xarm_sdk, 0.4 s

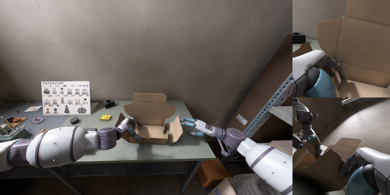R 664 -266 78, 48 59 -65, 24 62 75, 69, tips 21 13 153, 30 103 155, 6 103 154. L 663 61 69, 23 -64 -74, -95 -31 -3, 119, tips 21 22 147, 36 -127 155, 4 -123 154. Base. Head 0 33. Camera 213 0 622, 84 0 -54, 0 -100 0
right.set_servo_cartesian([664.2, -265.7, 77.8, 131.1, 8.8, 148.7])
right.set_gripper_position(495)
right.move_thumb(21.4, 13.2, 153.4)
right.move_index(29.7, 102.7, 154.7)
right.move_middle(5.8, 103.0, 154.4)
left.set_servo_cartesian([663.1, 61.1, 68.6, -177.4, -42.6, -73.8])
left.set_gripper_position(850)
left.move_thumb(20.8, 22.2, 147.4)
left.move_index(35.8, -126.8, 154.7)
left.move_middle(4.2, -123.2, 154.2)
base.move(0.0, 0.0, 0.0)
head.move(0.0, 33.0)

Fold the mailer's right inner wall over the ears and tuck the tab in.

right.set_servo_cartesian([670.0, -192.3, 83.9, 126.8, 11.5, 156.4])
right.set_gripper_position(497)
right.move_thumb(21.6, 13.1, 153.4)
right.move_index(29.7, 102.9, 154.7)
right.move_middle(5.8, 102.9, 154.4)
left.set_servo_cartesian([663.0, 60.9, 61.7, -179.9, -42.4, -72.1])
left.move_thumb(22.1, 20.9, 147.7)
left.move_index(29.9, -125.2, 154.8)
left.move_middle(6.2, -125.6, 154.3)
base.move(-0.1, 0.1, 0.0)
